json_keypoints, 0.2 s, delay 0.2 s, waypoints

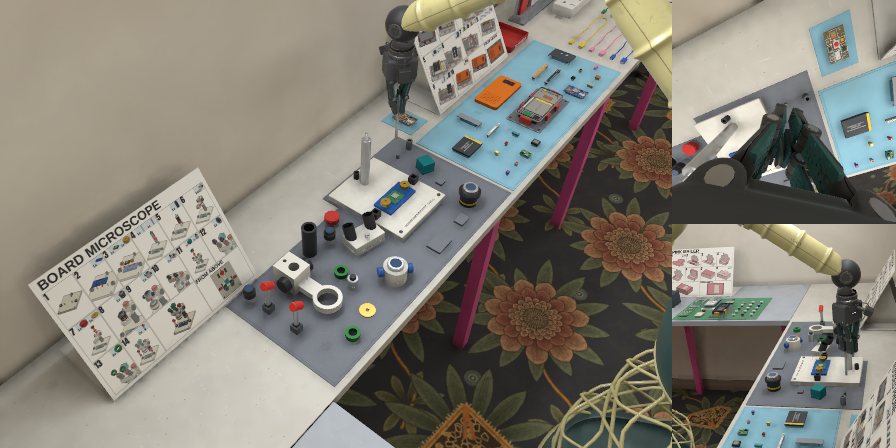R 793 -614 179, 0 0 -100, -92 -39 0, 7. Camera 677 793 1204, 13 -67 -73, -98 -20 0
{"arm": {"points": [793.8, -614.0, 299.2, 805.8, -608.3, 179.2, 781.0, -618.8, 179.2]}}

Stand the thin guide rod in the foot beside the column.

{"arm": {"points": [855.9, -529.3, 330.0, 862.6, -521.0, 210.0, 849.3, -536.1, 209.9]}}
